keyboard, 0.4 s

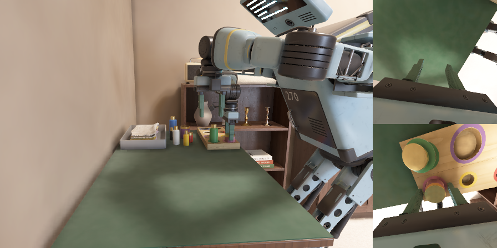R 203 283 1075, 0 100 0, -7 0 100, 62. L 83 126 772, 0 100 1, 98 0 18, 55. Base. Camera 338, 0 21 98, 100 0 0

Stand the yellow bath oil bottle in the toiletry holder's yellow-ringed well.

R> r11
